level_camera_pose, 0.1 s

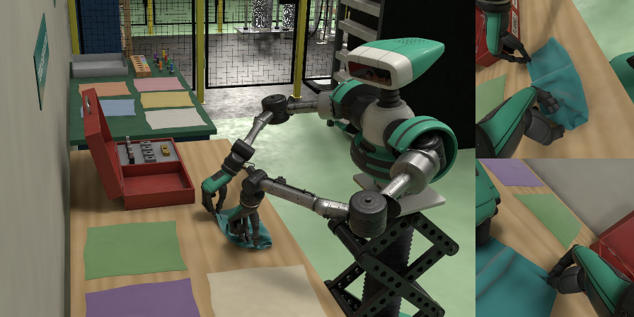R -55 921 1626, 0 100 0, -91 0 -42, 0, tips 15 38 125, 17 50 125, 6 48 125, -10 43 56, -22 42 51. L 62 929 1460, 19 94 -28, 51 -34 -79, 31, tips 15 -24 124, 24 -69 125, 6 -70 126, -10 -40 66, -21 -39 59. Base. Camera 951, 1 41 91, 100 -2 0
R486730657500600500409500458000t500500500i500500500m500500500r500500500l500500500 L515732615519594472551466421031t500500500i500500500m500500500r500500500l500500500 B500500500

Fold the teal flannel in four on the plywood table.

Rt504532485i503486494m499486492 L515732615519594472551466421022t500496500i500505500m500506500
